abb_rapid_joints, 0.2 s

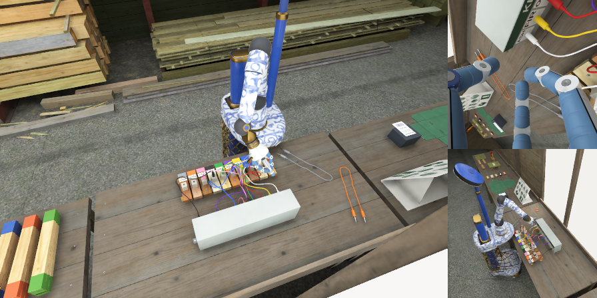R joints 25 9 -10 129 55 46 102, 449 -95 209, 46 37 -81, -88 7 -47, 25, tips 0 -39 146, 10 6 147, -10 5 147. Torso joints 578. Base. Camera 962 -458 1092, -61 18 -77, 31 95 -3
MoveAbsJ [25.4,8.7,-9.8,129.1,55.1,45.8,102.4], vmax, fine, tool0;
g_MoveTo 25.3;
Set_thumb [0.0,-39.3,146.4];
Set_index [9.9,5.9,146.8];
Set_middle [-9.8,5.4,146.5];
Set_torso [578.5];
Set_base [0.0,0.0,0.0];

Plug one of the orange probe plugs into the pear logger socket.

MoveAbsJ [18.3,8.4,-4.9,127.8,53.1,38.2,103.3], vmax, fine, tool0;
g_MoveTo 25.4;
Set_thumb [0.0,-39.5,146.0];
Set_index [9.8,5.8,146.8];
Set_middle [-9.9,5.5,146.5];
Set_base [0.1,0.0,0.0];
